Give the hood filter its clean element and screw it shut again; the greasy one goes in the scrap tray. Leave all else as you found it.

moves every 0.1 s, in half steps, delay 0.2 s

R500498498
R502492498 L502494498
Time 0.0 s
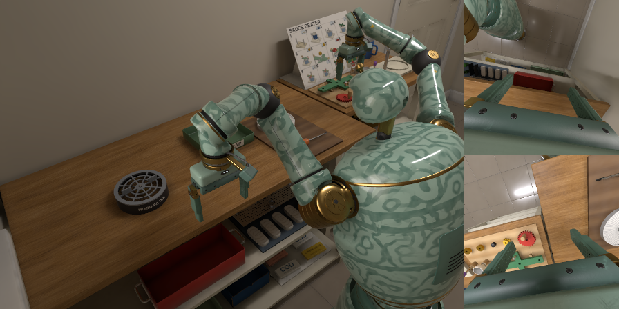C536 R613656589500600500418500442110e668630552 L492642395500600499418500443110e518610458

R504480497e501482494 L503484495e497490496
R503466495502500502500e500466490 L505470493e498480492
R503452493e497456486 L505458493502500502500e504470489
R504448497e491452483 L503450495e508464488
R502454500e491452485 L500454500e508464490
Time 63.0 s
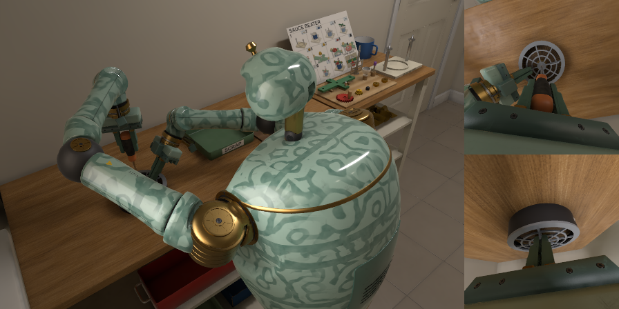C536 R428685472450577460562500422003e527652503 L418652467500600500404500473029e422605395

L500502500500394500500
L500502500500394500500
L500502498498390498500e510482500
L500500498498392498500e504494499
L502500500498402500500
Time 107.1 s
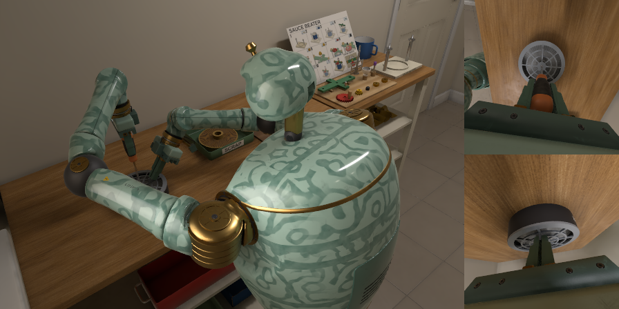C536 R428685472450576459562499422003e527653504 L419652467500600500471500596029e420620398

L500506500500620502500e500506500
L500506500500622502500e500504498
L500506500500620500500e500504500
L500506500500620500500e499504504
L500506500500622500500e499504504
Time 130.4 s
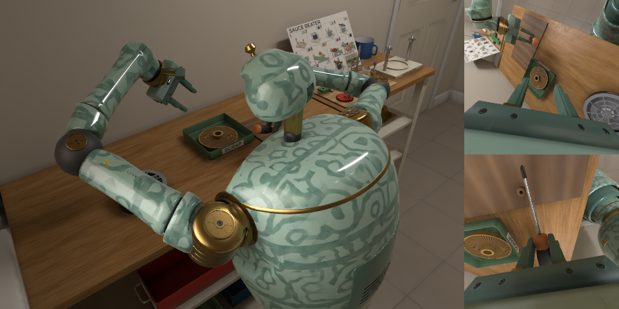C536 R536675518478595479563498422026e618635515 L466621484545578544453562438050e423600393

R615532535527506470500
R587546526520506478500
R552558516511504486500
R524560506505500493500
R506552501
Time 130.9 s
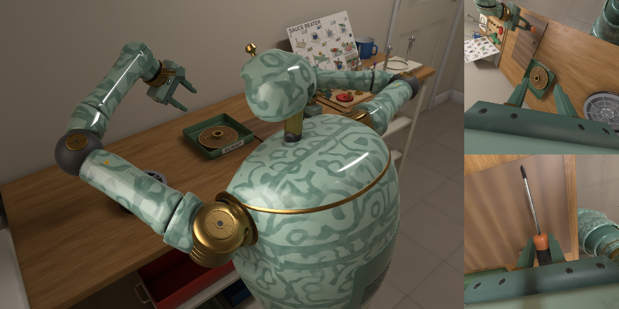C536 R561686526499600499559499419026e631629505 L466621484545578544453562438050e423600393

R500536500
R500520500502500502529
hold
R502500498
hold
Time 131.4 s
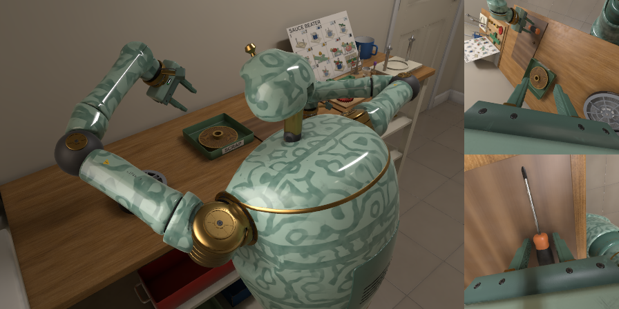C536 R562695526500600500559500419055e631630505 L466621484545578544453562438050e423600393

R500500500
hold
hold
hold
R500474498
R500448498
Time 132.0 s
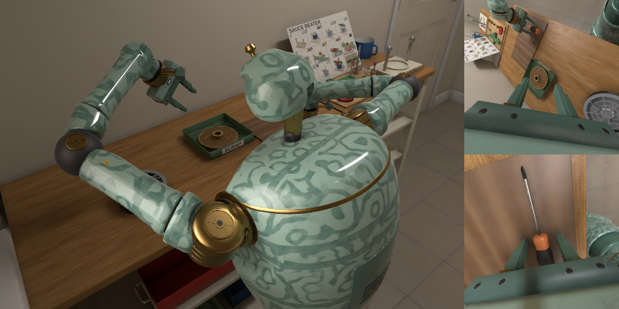C536 R562695526500600500559500419055e631630505 L466621484545578544453562438050e423600393

R500426500
R500414500
R500412498
R500416498
R500432500
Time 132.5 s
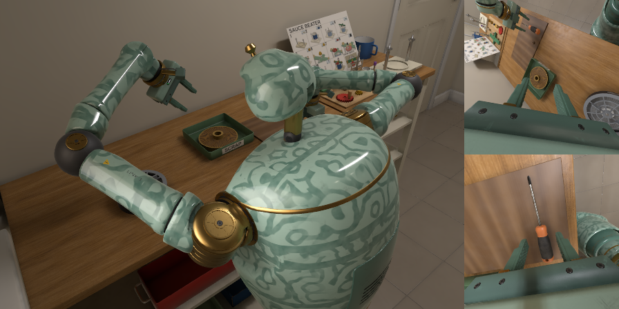C536 R562678526499600501559501419055e631628504 L466621484545578544453562438050e423600393

R500452500
R500476500
hold
hold
hold
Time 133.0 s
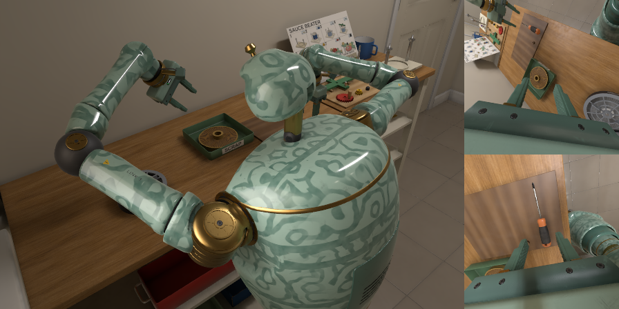C536 R562665526500600501559501419055e630628506 L466621484545578544453562438050e423600393

hold
hold
hold
hold
hold
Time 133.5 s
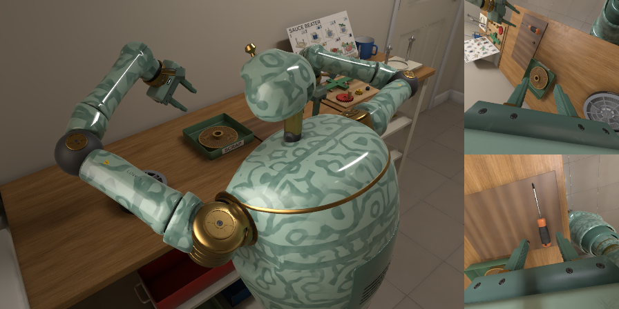C536 R562665526500600500559500419055e630628506 L466621484545578544453562438050e423600393

hold
hold
hold
hold
hold
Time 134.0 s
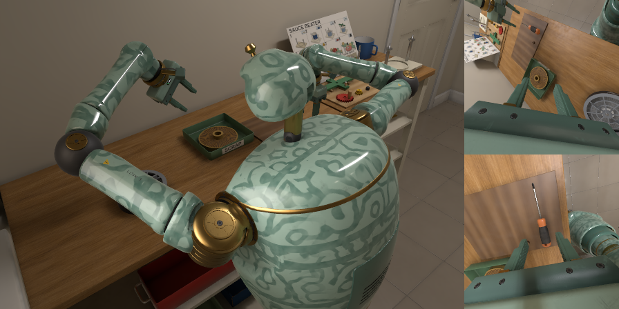C536 R562665526500600500559500419055e630628506 L466621484545578544453562438050e423600393

done
